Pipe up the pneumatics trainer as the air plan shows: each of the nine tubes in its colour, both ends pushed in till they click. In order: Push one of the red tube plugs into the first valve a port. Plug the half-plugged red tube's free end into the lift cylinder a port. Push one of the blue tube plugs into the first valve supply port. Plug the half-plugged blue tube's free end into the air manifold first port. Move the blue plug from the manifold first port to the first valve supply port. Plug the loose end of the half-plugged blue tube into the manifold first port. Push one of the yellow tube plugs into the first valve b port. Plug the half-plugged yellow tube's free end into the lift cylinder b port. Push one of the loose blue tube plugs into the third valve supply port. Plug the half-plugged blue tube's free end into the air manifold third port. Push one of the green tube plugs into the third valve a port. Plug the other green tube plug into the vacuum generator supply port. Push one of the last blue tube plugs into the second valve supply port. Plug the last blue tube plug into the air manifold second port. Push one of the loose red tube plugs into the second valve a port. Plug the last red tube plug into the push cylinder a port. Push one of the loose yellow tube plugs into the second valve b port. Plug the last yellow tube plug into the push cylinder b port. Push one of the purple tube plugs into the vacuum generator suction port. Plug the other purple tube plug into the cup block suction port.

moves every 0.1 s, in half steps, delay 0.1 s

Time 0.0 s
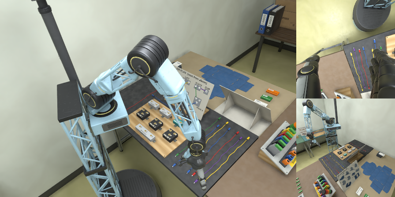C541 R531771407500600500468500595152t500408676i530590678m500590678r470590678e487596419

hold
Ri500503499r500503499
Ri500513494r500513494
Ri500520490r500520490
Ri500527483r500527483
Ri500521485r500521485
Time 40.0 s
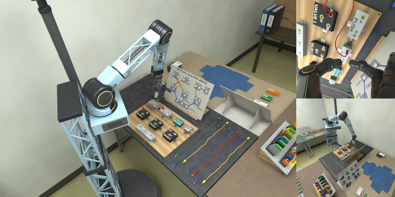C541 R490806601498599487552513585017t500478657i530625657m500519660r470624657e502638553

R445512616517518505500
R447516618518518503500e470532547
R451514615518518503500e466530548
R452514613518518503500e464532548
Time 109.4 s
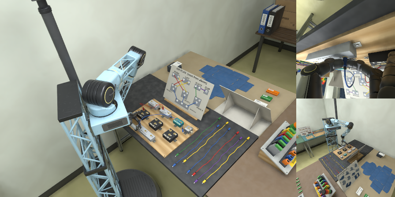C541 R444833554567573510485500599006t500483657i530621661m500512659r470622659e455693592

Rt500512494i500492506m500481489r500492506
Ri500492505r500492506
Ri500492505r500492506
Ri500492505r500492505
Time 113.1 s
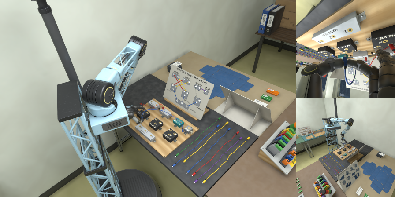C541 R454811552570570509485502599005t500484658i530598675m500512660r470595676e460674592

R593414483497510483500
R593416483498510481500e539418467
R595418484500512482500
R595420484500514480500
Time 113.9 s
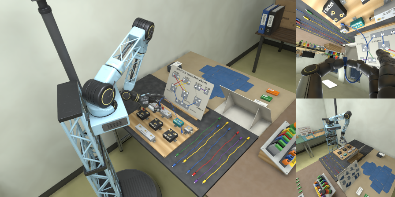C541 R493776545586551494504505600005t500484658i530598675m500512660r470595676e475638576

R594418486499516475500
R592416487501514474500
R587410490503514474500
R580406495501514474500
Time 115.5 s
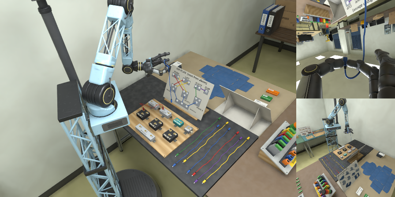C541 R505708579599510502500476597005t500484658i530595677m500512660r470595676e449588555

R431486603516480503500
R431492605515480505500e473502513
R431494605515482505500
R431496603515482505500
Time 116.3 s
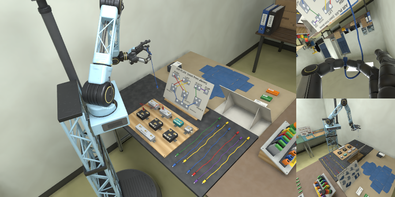C541 R476705623595515528481454587005t500484658i530595677m500512660r470595676e436590562

R429506604516486511500e485524526
R429510602514486511500
R431516603514486513500
R433518601513488515500
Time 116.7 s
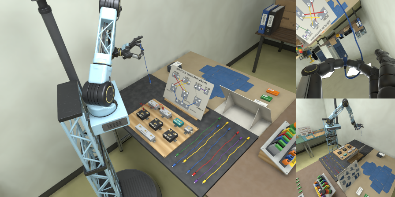C541 R461707645590519538478444580005t500484658i530595677m500512660r470595676e433596569

R432526601511490514500
R432534599509490516500
R435548595507488516500e492554543
R440560586505488515500e495562546
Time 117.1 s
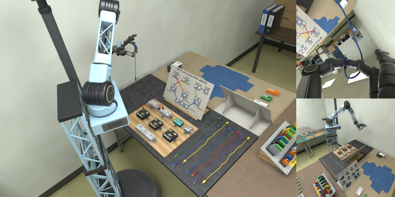C541 R446714666586526545480437575005t500484658i530595677m500512660r470595676e429606577

R452584568501490515500
R463602544496490511500
R474616507488488510500
R487616471482488507500e513552525
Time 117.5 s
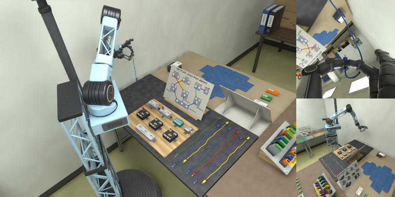C541 R438731677581533548481436575005t500484658i530595677m500512660r470595676e427617585

R500610439478488506500
R507600422477488504500
R511590411475488501500
R513584403475490501500
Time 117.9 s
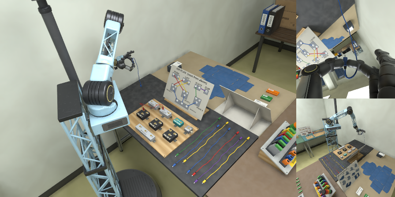C541 R438753664576542549476448582005t500484658i530595677m500512660r470595676e430626589

R516578399475490501500
R518574398475490501500e528518501
R518570396475492501500
R518570396475494501500
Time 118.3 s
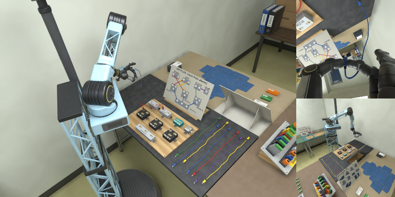C541 R441770643572551547470463588005t500484658i530595677m500512660r470595676e433629590

R516570395475494501500
R516572395475494501500
R518570396477496502500
R518570396477498502500
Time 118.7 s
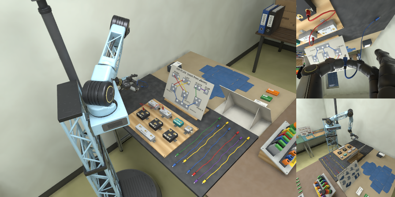C541 R445787619570560540465479591005t500484658i530595677m500512660r470595676e438638592

R518570398479498502500
R517574401479500502500
R515586413481504502500
R509596431485506503500
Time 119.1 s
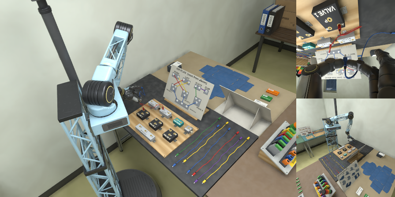C541 R448800601569565533464491593005t500484658i530595677m500512660r470595676e441647594

R505598452489506502500e516598513
R503590472494504501500e510590510
R501572484496504501500e503568507
R500552492
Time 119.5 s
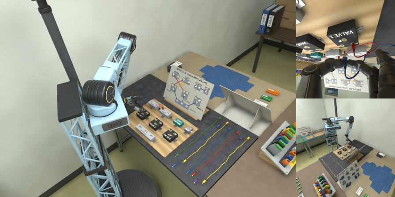C541 R449820592569567526468497595005t500484658i530595677m500512660r470595676e443666597

R498534498498500502500
R500522500
R500510500
hold
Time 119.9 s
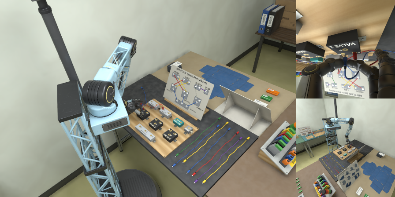C541 R449827591569568524468498595005t500484658i530595677m500512660r470595676e442675598

hold
hold
hold
R498502498
R494504497
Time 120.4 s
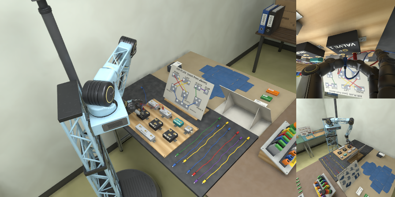C541 R449827591569568524468498595005t500484658i530595677m500512660r470595676e442675598

R493506497
R493508497
R494508497
R498510498
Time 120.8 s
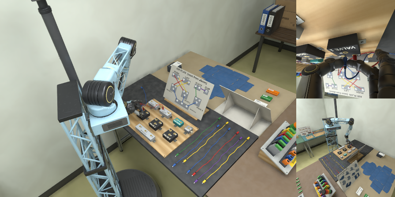C541 R448828590569568524468498595005t500484658i530595677m500512660r470595676e441676598

R500510500
R500510500
R500508498
R500508498
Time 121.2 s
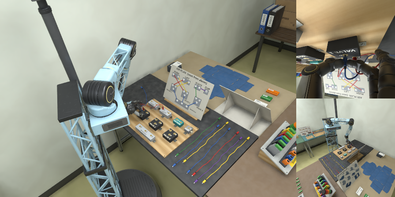C541 R448830590569568524468498595005t500484658i530595677m500512660r470595676e441678598

hold
R500506498
R500508498
R500508500
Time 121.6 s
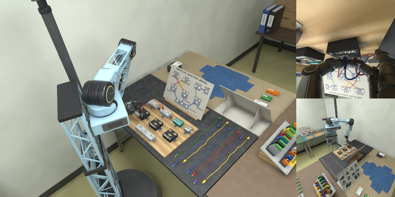C541 R448831590569568525468498595005t500484658i530595677m500513660r470595676e441679598

R500510500
hold
R500512500
R502512500
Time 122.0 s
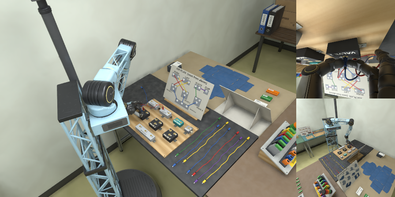C541 R447831590569568525468498595005t500484658i530595677m500513660r470595676e440679598

R502514500
hold
R500510500
R500512500
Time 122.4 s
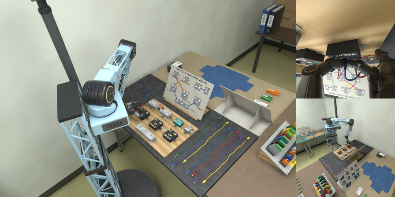C541 R448832590569568525468498595005t500484658i530595677m500513660r470595676e440680598

hold
R500512500
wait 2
Re489508502
Re470502506
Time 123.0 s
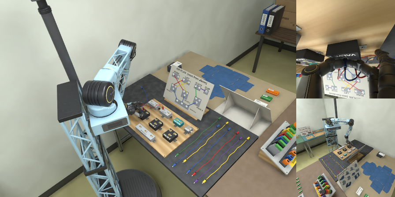C541 R448833590569568525468498595005t500484657i530595677m500513660r470595676e440681598

Re449496510
Re441494511
R500510498e439492511
Re439496509
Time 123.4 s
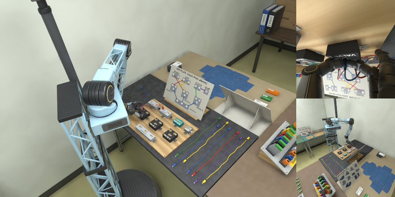C541 R447833590569568525468498595005t500484658i530595677m500513660r470595676e432678600

Re433496507
Re434498505
Re436500504
R502510498e436502502
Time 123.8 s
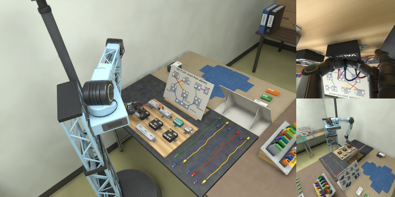C541 R447833590569568525468498595005t500484657i530595677m500513660r470595676e416675601

Re437504500
Re433504501
Re435504498
Re438506496
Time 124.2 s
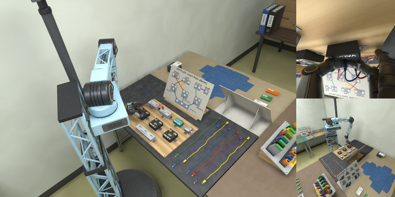C541 R447833590569568525468498595005t500484657i530595677m500513660r470595676e406674601

Re438508494
Rt500512493i500502499m500480488r500501500e446508494
R502506498t500507496i500512494m500488493r500511494
R502504498t500499499i500517491m500500498r500520489
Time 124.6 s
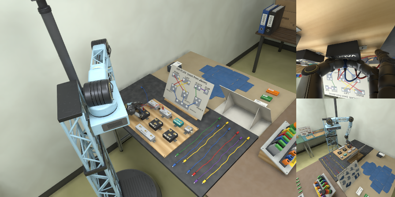C541 R447833590569568525468497595005t500484657i530596676m500513660r470596676e394674600

R502502498t500495501i500525483m500506500r500527483
Rt500494501i500519486m500507501
R502500500t500494501m500506501
R500496500t500496501i500505495m500503501
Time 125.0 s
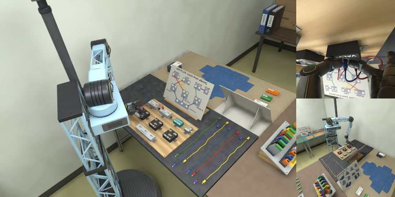C541 R447833590569568525468498595014t500480657i530621660m500518660r470622659e393674600

R498488500i500502498m500501500
R494474499497500504500t500500501m500499500r500501499
R489454502494502509500t500501500
R485440503491502517500e512402492
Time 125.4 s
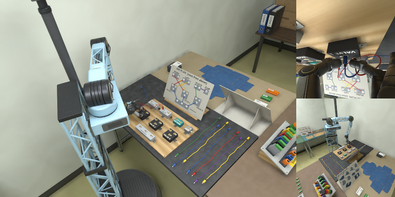C541 R447829590568569524469498595019t500477658i530625657m500520660r470624657e394671600

R481436504487502526500e499382484
R479436504484502531500e494374476
R479440504478504539500e516378470
R479452502473506546500e548386471
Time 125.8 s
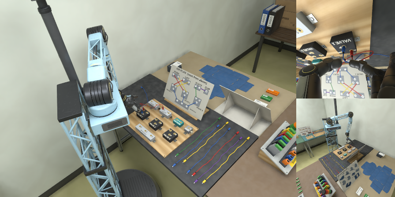C541 R442817591554583516469502595017t500478658i530625657m500519660r470624657e395649597

R479460504472506550500e568402473
R483470505474506548500
R484478509477504544500
R488484512478504539500e471492494
